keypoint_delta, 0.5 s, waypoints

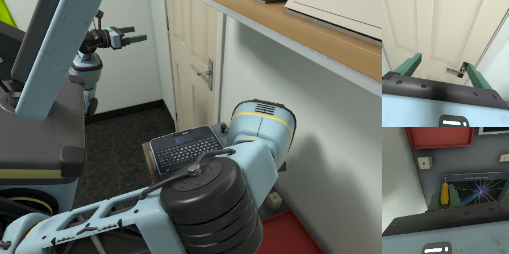R 154 528 411, 0 100 2, -87 1 -50, 19. L -231 308 970, 82 7 56, 56 2 -83, 110. Base. Camera 663, -2 65 76, 100 3 0

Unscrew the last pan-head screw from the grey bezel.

R501501500472500501527500501 L500500500 B500500500
